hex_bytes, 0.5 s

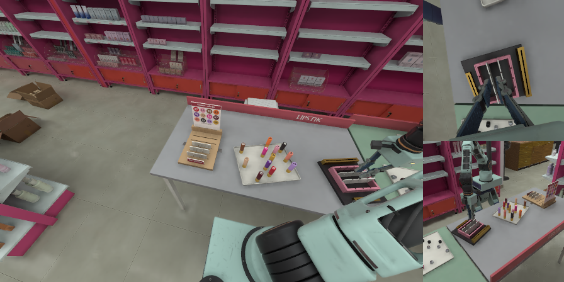R 647 556 287, 1 100 0, -5 0 100, 16. Base. Camera 672, 0 77 64, 100 0 0

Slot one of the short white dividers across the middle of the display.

D959F67907F2800894E24800800800
